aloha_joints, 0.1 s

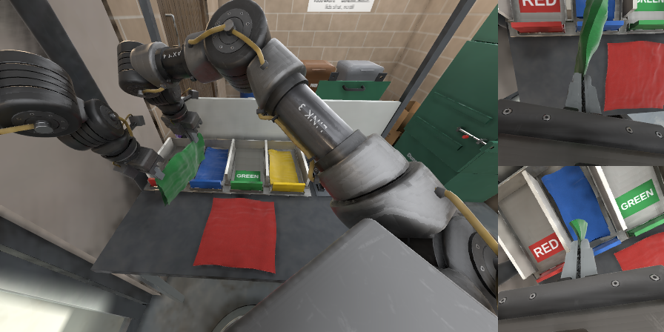R joints 119 -4 -129 61 -76 26 19, 667 -140 220, 22 -26 -94, -76 -65 0, 2. L joints 124 9 -114 101 -50 16 -42, 542 6 219, 22 -26 -94, -76 -65 0, 2. Torso joints 719. Base. Head -32 43. Camera 121 -42 564, 62 -38 -68, -52 -85 0
[2.169, 0.158, -1.997, 1.769, -0.876, 0.272, -0.729, 0.02, 2.079, -0.073, -2.257, 1.072, -1.324, 0.457, 0.327, 0.02, 0.719, 0.000, 0.000, 0.000, -0.551, 0.749]

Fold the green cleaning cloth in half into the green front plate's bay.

[2.169, 0.154, -1.997, 1.765, -0.877, 0.275, -0.730, 0.00, 2.079, -0.067, -2.256, 1.077, -1.323, 0.454, 0.327, 0.05, 0.719, 0.031, -0.002, -0.120, -0.549, 0.749]
